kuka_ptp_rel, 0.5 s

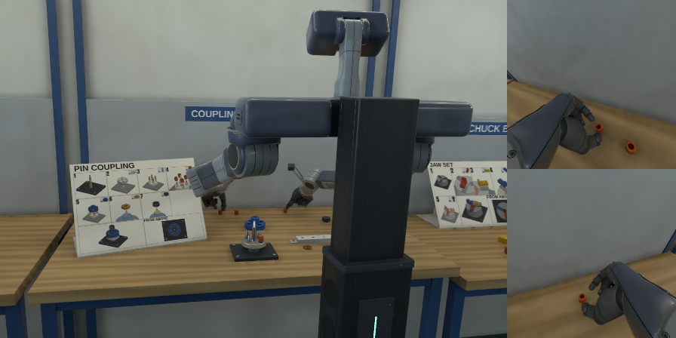R joints 20 61 -76 50 20 -41 102, 754 -129 39, 41 44 -80, 76 -65 4, 14, tips 14 26 124, 15 68 125, 7 44 74, -10 40 66, -21 39 59. L joints 13 68 -74 34 32 -44 84, 777 171 35, 29 -31 -91, -77 -64 -3, 13, tips 15 -27 125, 15 -67 125, 7 -44 74, -10 -40 65, -21 -39 59. Torso joints 604. Base. Camera -901 463 548, 95 -24 -20, -24 -97 3

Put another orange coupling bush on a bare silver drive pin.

R: PTP_REL {A1 0.01, A2 0.00, A3 -0.01, A4 0.05, A5 -0.03, A6 -0.03, A7 0.03}
L: PTP_REL {A1 -2.96, A2 -0.55, A3 0.39, A4 -5.44, A5 -0.31, A6 3.65, A7 -0.09}
L: GRIP(1.0)
L: SET_thumb({thumb_x 0.2, thumb_y -2.5, thumb_z 0.1})
L: SET_index({index_x 1.1, index_y 6.0, index_z 0.2})
